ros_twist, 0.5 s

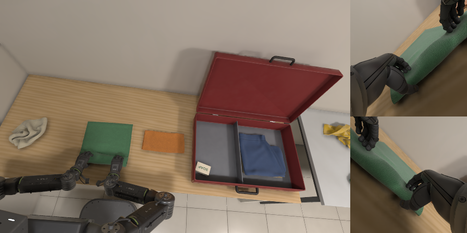R 412 -89 804, 34 3 -94, 94 9 34, 35, tips 12 16 104, 17 63 105, 3 63 105, -10 63 102, -23 65 92. L 414 70 804, 29 -3 -96, -95 10 -29, 43, tips 12 -11 105, 17 -67 105, 3 -67 105, -10 -67 102, -23 -69 91. Base. Camera 181 -328 1965, 45 -7 -89, 7 -99 12

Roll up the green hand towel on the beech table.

right_twist: {linear: {x: 0.004, y: -0.001, z: -0.006}, angular: {x: 0.00, y: 0.00, z: 0.00}}
right_gripper: {position: 0.000}
right_thumb: {thumb_x: 0.006, thumb_y: 0.063, thumb_z: -0.018}
right_index: {index_x: 0.000, index_y: -0.036, index_z: -0.007}
right_middle: {middle_x: 0.000, middle_y: -0.021, middle_z: -0.004}
right_ring: {ring_x: 0.000, ring_y: -0.018, ring_z: 0.000}
right_little: {little_x: 0.000, little_y: -0.019, little_z: 0.000}
left_twist: {linear: {x: 0.004, y: 0.000, z: -0.004}, angular: {x: 0.00, y: 0.00, z: 0.00}}
left_gripper: {position: 0.017}
left_thumb: {thumb_x: 0.002, thumb_y: -0.029, thumb_z: -0.004}
left_index: {index_x: 0.000, index_y: 0.020, index_z: -0.001}
left_middle: {middle_x: 0.000, middle_y: 0.016, middle_z: -0.001}
left_ring: {ring_x: 0.000, ring_y: 0.023, ring_z: 0.000}
left_little: {little_x: 0.000, little_y: 0.024, little_z: 0.000}
cmd_vel: {linear: {x: 0.000, y: 0.000}, angular: {z: 0.000}}
